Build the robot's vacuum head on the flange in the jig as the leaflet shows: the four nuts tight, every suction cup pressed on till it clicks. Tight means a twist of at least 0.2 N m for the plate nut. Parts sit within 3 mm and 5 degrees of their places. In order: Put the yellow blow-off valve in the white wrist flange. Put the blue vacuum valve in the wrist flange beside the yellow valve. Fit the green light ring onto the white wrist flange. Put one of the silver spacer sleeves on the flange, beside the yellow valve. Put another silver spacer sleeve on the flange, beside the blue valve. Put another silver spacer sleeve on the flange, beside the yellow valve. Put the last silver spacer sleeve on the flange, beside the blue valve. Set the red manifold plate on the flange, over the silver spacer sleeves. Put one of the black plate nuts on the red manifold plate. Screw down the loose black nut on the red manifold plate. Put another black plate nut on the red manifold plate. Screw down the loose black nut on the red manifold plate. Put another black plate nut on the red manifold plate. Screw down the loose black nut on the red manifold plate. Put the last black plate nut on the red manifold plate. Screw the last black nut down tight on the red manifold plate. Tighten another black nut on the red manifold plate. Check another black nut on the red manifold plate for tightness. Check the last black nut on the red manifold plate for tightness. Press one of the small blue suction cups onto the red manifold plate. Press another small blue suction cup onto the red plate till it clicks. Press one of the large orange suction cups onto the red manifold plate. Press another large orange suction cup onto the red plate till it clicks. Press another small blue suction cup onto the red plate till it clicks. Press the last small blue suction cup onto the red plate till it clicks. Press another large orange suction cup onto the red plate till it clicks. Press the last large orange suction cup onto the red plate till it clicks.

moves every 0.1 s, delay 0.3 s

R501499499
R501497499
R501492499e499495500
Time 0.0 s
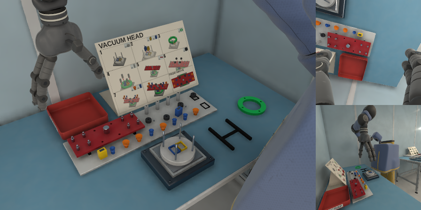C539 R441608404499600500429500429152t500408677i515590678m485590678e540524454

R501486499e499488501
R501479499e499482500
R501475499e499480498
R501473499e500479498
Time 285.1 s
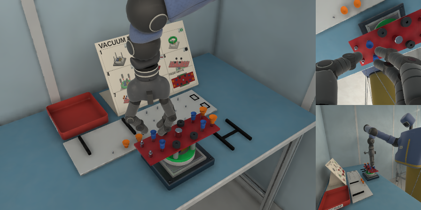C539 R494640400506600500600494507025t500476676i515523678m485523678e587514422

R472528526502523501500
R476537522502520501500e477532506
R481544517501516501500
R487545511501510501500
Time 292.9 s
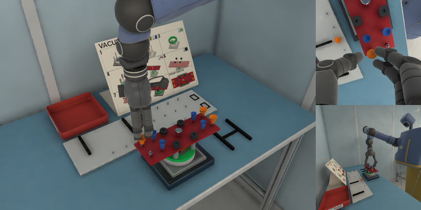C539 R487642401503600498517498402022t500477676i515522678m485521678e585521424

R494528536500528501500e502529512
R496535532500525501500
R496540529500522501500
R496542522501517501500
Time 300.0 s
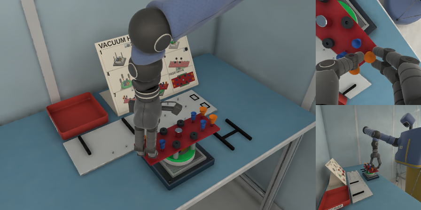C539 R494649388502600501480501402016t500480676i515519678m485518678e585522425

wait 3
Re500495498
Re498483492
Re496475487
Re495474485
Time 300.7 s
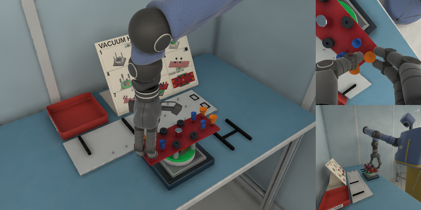C539 R494649388501600501480501402019t500478675i515521678m485520678e585522425

R500498499t500500501m500502500e495474484
Rt500499501i500501500e494475484
Re493476483
Re492476482
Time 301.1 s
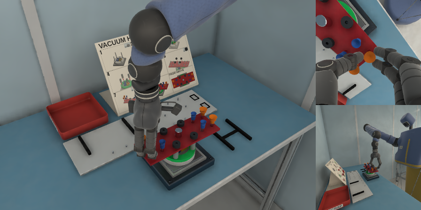C539 R494649388502600501480501402019t500478675i515521678m485520678e583512420

Rt500499500e491477481
Re491478481
Re490479480
Re490480479
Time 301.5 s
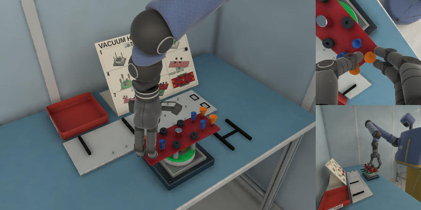C539 R494649388502600501480501402021t500478676i515521678m485521678e579500411

R500497499t500495500i500506500m500506500e492483482
R501489498t500486500i500514500m500514500e504491494
R504480496t500482500i500518500m500518500e514493499
R515475488t500487500e523487496
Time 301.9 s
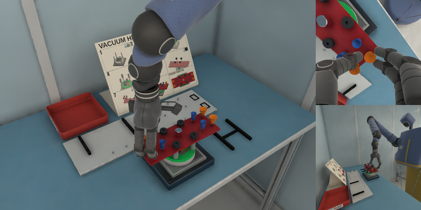C539 R494649388502600501480501402022t500477676i515522678m485521678e575490402

R526473479e529481492
R535471471e537479490
R541471467500500500500e543479489
R545472464e545479487
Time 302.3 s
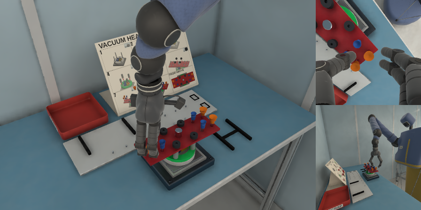C539 R497642386501600500480501402056t500460676i515538678m485538678e580484398

R545474464e544480486
R543477465499500500500e545484486
R539481470e541488488
R524488480e526494493
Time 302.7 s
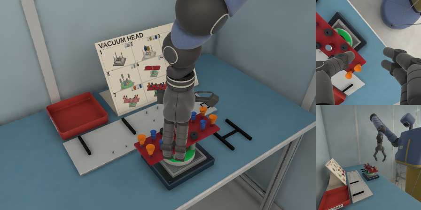C539 R514630373500600501480501402060t500458676i515541678m485540678e598474393

R510495490
R503499496
R502499496
R503499494e500495494
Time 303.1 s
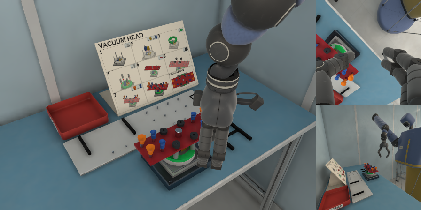C539 R530622361499600501480501402060t500458676i515541678m485541678e614468387

R502502490499499499500e485475465
R501503489499498498500e470458435
R501500492e467455418
R503495498500501500500e470460412
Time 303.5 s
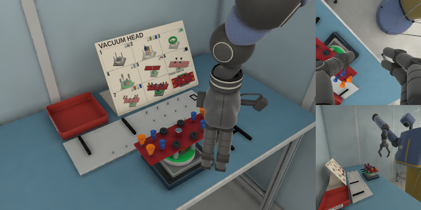C539 R532622360500600500480500402060t500458676i515541678m485541678e615467385

R505492504500502502500e475470418
R504493505e487484451
hold
hold
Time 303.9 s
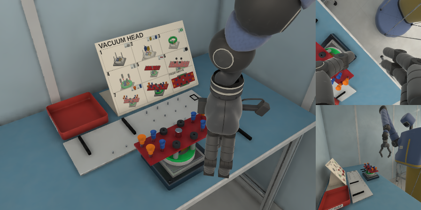C539 R533623357502600500481500402060t500458676i515541678m485541678e600448351

hold
hold
hold
hold
